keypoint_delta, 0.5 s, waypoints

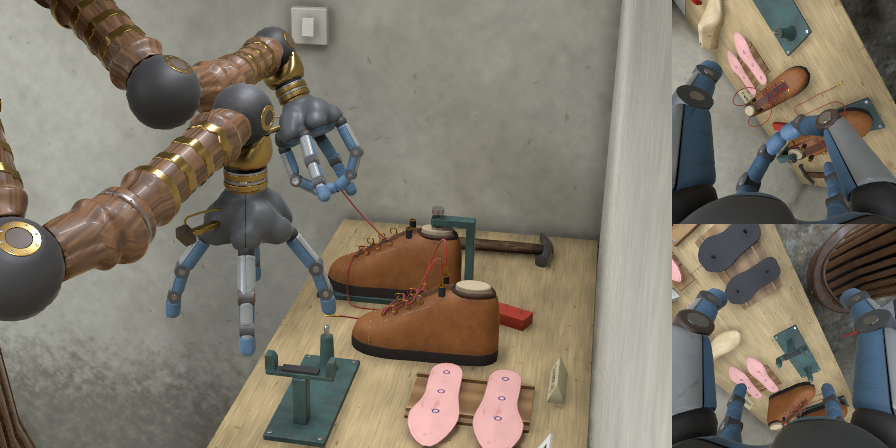R -127 716 1389, 0 100 0, -3 0 100, 195, tips 0 -110 179, 109 0 179, 0 109 179, -109 0 179. L -4 724 1849, 41 83 -38, -89 46 4, 0, tips 0 7 163, 116 0 177, 0 -9 164, -115 0 177. Base. Camera 1790, 0 39 92, 100 1 0

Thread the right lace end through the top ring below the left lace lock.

R500500500t500500500i500500500m500500500r500500500 L454459491506492488506495496t500486487i500500500m500525477r499500500 B500500500
